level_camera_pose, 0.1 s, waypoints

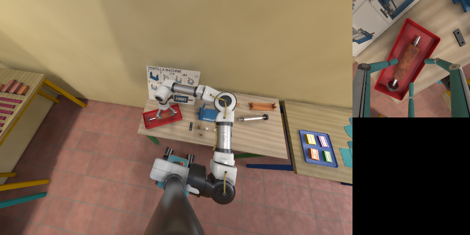R -89 897 383, 0 100 0, 26 0 -96, 87, tips 0 -50 199, 43 25 199, -43 25 200. Base. Camera 1019, 0 93 36, 100 0 0
R478724346500600500526500404087t500500500i500500500m500500500 B500500500

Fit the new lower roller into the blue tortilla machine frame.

R492713345500600500529500404087t500499500
